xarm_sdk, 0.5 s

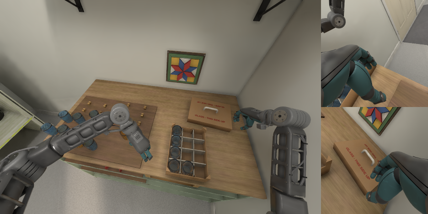R 665 -299 1035, 0 0 -100, 92 40 0, 34, tips 15 22 124, 23 71 125, 6 71 125, -10 41 67. L 413 159 997, 0 0 -100, 48 88 0, 70, tips 15 -4 124, 24 -90 126, 6 -89 125, -10 -40 66. Base. Camera 235 19 1574, 62 16 -76, 24 -97 0
right.set_servo_cartesian([665.0, -299.2, 1034.7, 180.0, 0.1, 113.7])
right.set_gripper_position(301)
right.move_thumb(14.5, 22.0, 124.0)
right.move_index(23.3, 70.9, 125.4)
right.move_middle(6.5, 71.0, 124.9)
right.move_ring(-10.1, 40.5, 66.5)
left.set_servo_cartesian([412.6, 158.9, 997.5, 179.9, 0.2, 151.1])
left.set_gripper_position(622)
left.move_thumb(14.8, -4.2, 124.3)
left.move_index(23.5, -89.7, 125.5)
left.move_middle(6.2, -89.3, 125.2)
left.move_ring(-9.9, -40.0, 65.6)
base.move(0.0, 0.0, 0.0)

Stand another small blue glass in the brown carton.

right.set_servo_cartesian([665.1, -299.5, 1034.9, 180.0, 0.2, 113.7])
right.set_gripper_position(302)
right.move_thumb(14.6, 21.8, 124.0)
right.move_index(23.3, 71.1, 125.4)
right.move_middle(6.4, 71.1, 124.9)
right.move_ring(-10.1, 40.5, 66.6)
left.set_servo_cartesian([411.7, 289.1, 996.6, 179.9, -0.3, 158.8])
left.move_thumb(14.6, -4.4, 124.3)
left.move_index(23.5, -89.8, 125.5)
left.move_middle(6.2, -89.8, 124.9)
left.move_ring(-9.8, -40.0, 65.7)
base.move(-0.1, 0.0, 0.0)
